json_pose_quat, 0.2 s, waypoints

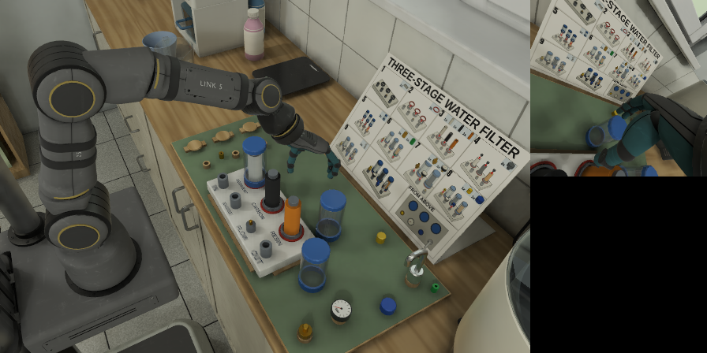R 505 -53 180, -2 0 -100, 85 -52 -1, 70, tips 12 -2 104, 18 80 105, 3 81 105. Base. Camera 133 -571 822, 32 61 -72, 89 -46 -1
{"arm": {"position": [0.505, -0.053, 0.180], "rotation": [0.004, -0.871, -0.491, 0.007], "gripper": 0.070, "thumb": [0.012, -0.002, 0.104], "index": [0.018, 0.080, 0.105], "middle": [0.003, 0.081, 0.105]}, "base": [0.000, 0.000, 0.000]}

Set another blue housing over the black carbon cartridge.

{"arm": {"position": [0.521, -0.093, 0.174], "rotation": [0.002, -0.768, -0.641, 0.001], "thumb": [0.012, -0.003, 0.104], "middle": [0.003, 0.080, 0.105]}}
